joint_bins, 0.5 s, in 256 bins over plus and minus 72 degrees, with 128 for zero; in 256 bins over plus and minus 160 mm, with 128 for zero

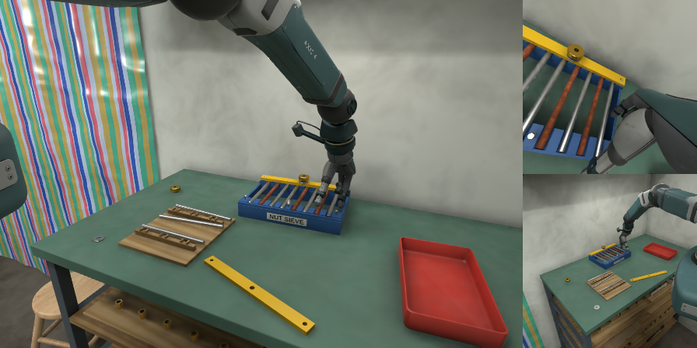R joints 41 78 49 36 -2, 585 -435 61, -27 21 -94, 73 -60 -34, 67, tips 15 -12 123, 14 95 126, 6 44 74. Torso joints 765. Base. Camera -112 -331 393, 93 8 -36, 9 -100 0

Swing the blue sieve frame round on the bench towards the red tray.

121 107 161 117 128 188 128 128 128 130 134 126 128 128 128 128 128 128 128
